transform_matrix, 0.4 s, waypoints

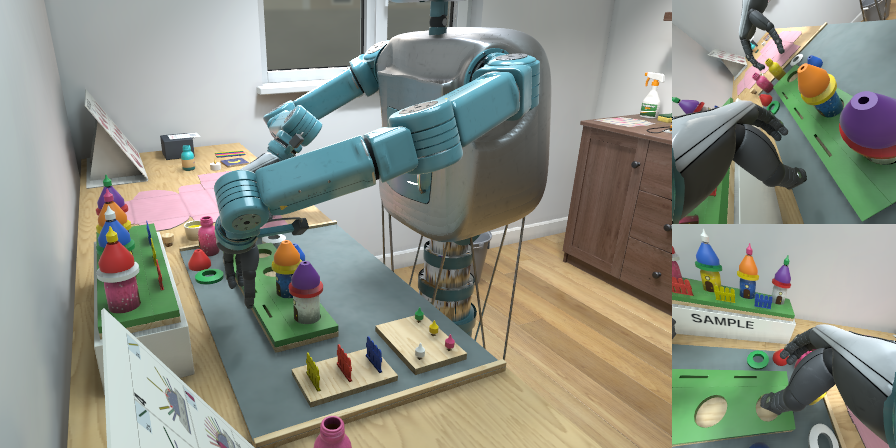R 508 -13 124, 19 38 -91, 89 -45 0, 63, tips 15 8 124, 21 85 125, 4 85 125. L 587 228 85, 0 0 -100, 0 100 0, 59, tips 15 -10 124, 21 -84 125, 4 -85 125. Base. Camera 753 1012 520, -37 -85 -37, -92 40 -1
right matrix: 0.412 0.891 0.190 0.508 0.807 -0.454 0.377 -0.013 0.422 -0.003 -0.906 0.124; gripper: 0.063; thumb: 0.015 0.008 0.124; index: 0.021 0.085 0.125; middle: 0.004 0.085 0.125
left matrix: -1.000 0.002 0.004 0.587 0.002 1.000 -0.003 0.228 -0.004 -0.003 -1.000 0.085; gripper: 0.059; thumb: 0.015 -0.010 0.124; index: 0.021 -0.084 0.125; middle: 0.004 -0.085 0.125
base: 0.000 0.000 0.000

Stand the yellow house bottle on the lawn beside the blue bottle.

right matrix: 0.689 0.724 0.032 0.517 0.723 -0.690 0.035 -0.097 0.047 -0.001 -0.999 0.126; thumb: 0.014 0.008 0.124; middle: 0.004 0.086 0.125
left gripper: 0.060; middle: 0.004 -0.084 0.125
